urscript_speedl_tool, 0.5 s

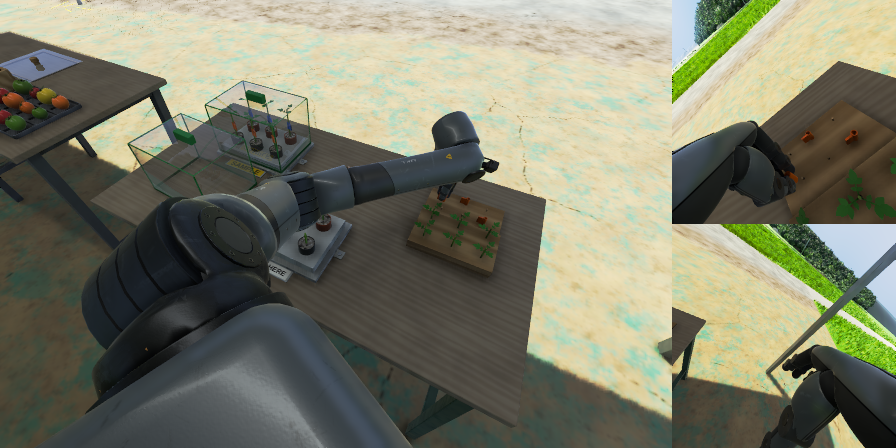R 552 127 -26, 0 100 0, 78 0 62, 96, tips 17 -13 122, 29 106 123, 6 107 125, -18 107 121. L 281 557 571, -8 98 -15, -49 -17 -86, 2, tips 16 -36 124, 24 -56 126, 6 -54 124, -13 -40 61. Base. Head 52 50. Camera 1445, 0 77 64, 100 0 0

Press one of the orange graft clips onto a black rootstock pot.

speedl(in_tool([0.000, 0.000, 0.000, 0.00, 0.00, 0.00]), a=5) # right
rq_move(0) # right
set_thumb([0.000, 0.000, 0.000]) # right
set_index([0.000, 0.000, 0.000]) # right
set_middle([0.000, 0.000, 0.000]) # right
set_ring([0.000, 0.000, 0.000]) # right
speedl(in_tool([-0.115, 0.158, -0.037, 0.09, -0.02, 0.54]), a=5) # left
rq_move(255) # left
set_thumb([0.000, 0.000, 0.000]) # left
set_index([0.000, 0.000, 0.000]) # left
set_middle([0.000, 0.000, 0.000]) # left
set_ring([0.000, -0.002, -0.003]) # left
set_base([0.000, 0.000, 0.000])
set_head([0.00, 0.00])
